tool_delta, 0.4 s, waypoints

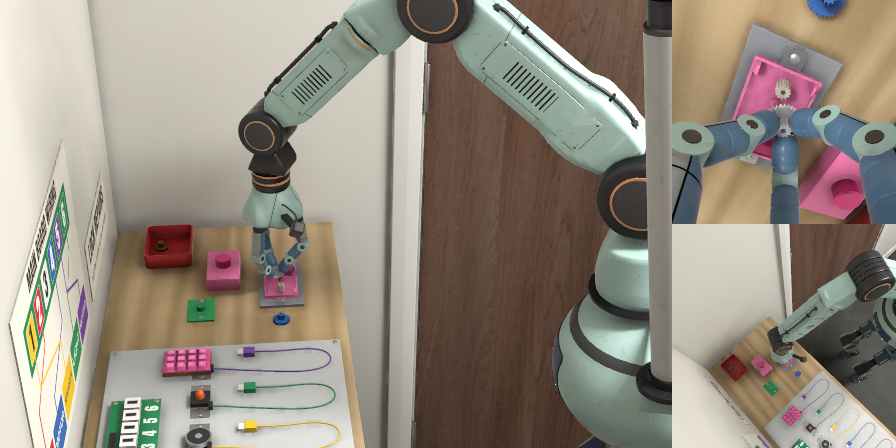R -107 997 1521, 0 100 0, -100 0 4, 8, tips 0 -12 146, 12 6 146, -9 6 146. Base. Camera 1050, 0 52 86, 100 1 0

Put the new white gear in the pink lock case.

R498495509501500500492t500506497i491495495m507495496 B500500500
